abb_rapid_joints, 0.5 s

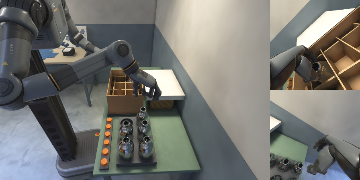R joints -12 56 -3 128 25 -76 54, 480 -396 437, -1 0 -100, 91 -41 0, 62, tips 17 8 123, 27 86 125, 6 86 124, -13 40 67. L joints 6 27 -42 86 -2 -44 44, 524 161 181, 0 3 -100, -99 15 0, 44, tips 17 -16 124, 26 -77 124, 6 -77 125, -13 -40 66. Torso joints 913. Base. Camera 333 -850 832, 17 77 -61, 98 -21 1
T_ROB_R: MoveAbsJ [-12.2,56.0,-3.1,127.6,24.5,-75.9,54.4], vmax, fine, tool0;
T_ROB_R: g_MoveTo 61.7;
T_ROB_R: Set_thumb [17.0,7.8,123.2];
T_ROB_R: Set_index [27.1,86.1,124.7];
T_ROB_R: Set_middle [5.6,85.9,124.4];
T_ROB_R: Set_ring [-13.1,40.4,66.5];
T_ROB_L: MoveAbsJ [6.0,27.1,-42.3,86.3,-2.3,-44.1,43.9], vmax, fine, tool0;
T_ROB_L: g_MoveTo 44.2;
T_ROB_L: Set_thumb [16.9,-16.4,123.6];
T_ROB_L: Set_index [26.3,-76.9,124.5];
T_ROB_L: Set_middle [5.6,-77.4,124.6];
T_ROB_L: Set_ring [-13.1,-39.8,66.3];
Set_torso [913.2];
Set_base [0.0,0.0,0.0];

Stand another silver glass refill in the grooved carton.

T_ROB_R: MoveAbsJ [-7.0,52.5,-19.4,118.6,20.6,-58.6,42.5], vmax, fine, tool0;
T_ROB_R: Set_thumb [17.1,7.7,123.1];
T_ROB_R: Set_index [27.0,86.1,124.7];
T_ROB_R: Set_middle [5.6,85.9,124.2];
T_ROB_R: Set_ring [-13.1,40.4,66.6];
T_ROB_L: MoveAbsJ [1.2,36.9,-34.5,108.5,5.3,-58.3,44.5], vmax, fine, tool0;
T_ROB_L: g_MoveTo 44.7;
T_ROB_L: Set_thumb [16.8,-16.5,123.6];
T_ROB_L: Set_index [26.7,-76.9,124.5];
T_ROB_L: Set_middle [5.6,-78.2,124.4];
T_ROB_L: Set_ring [-13.2,-39.9,66.1];
Set_torso [912.3];
Set_base [-0.2,0.0,0.0];
